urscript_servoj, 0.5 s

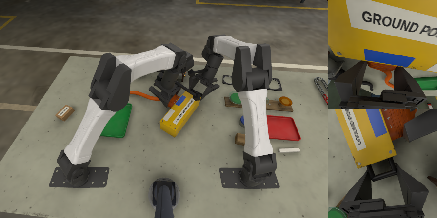R joints 10 51 62 84 70 52, 420 -142 25, -34 28 -90, 70 71 -4, 66. L joints 45 47 59 76 105 100, 391 -28 23, 16 20 -97, -81 58 -1, 70. Camera -88 0 635, 58 0 -82, 1 -100 0
servoj([0.1826, 0.8940, 1.0778, 1.4702, 1.2256, 0.9120]) # right
rq_move(32) # right
servoj([0.7858, 0.8286, 1.0231, 1.3211, 1.8314, 1.7393]) # left
rq_move(18) # left

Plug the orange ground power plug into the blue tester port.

servoj([0.1780, 0.8950, 1.0774, 1.4552, 1.2239, 0.9602]) # right
rq_move(70) # right
servoj([0.7875, 0.8243, 1.0307, 1.3345, 1.8297, 1.7942]) # left
rq_move(54) # left
